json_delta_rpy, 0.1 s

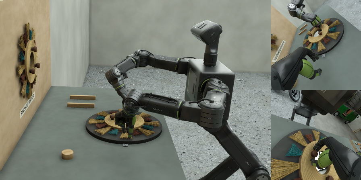R 404 -57 901, 0 0 -100, -86 52 0, 34, tips 15 22 124, 23 71 125, 6 72 126, -10 40 66, -21 39 59. L 429 281 941, 0 0 -100, -26 96 0, 35, tips 16 -22 124, 23 -72 126, 7 -72 125, -10 -41 66, -21 -39 60. Base. Camera 508 1628 1580, -7 -95 -31, -100 6 6

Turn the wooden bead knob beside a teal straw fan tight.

{"right": {"position": {"x": 0.1, "y": 0.3, "z": -0.1}, "rotation": {"roll": 0.0, "pitch": 0.2, "yaw": 9.4}}}
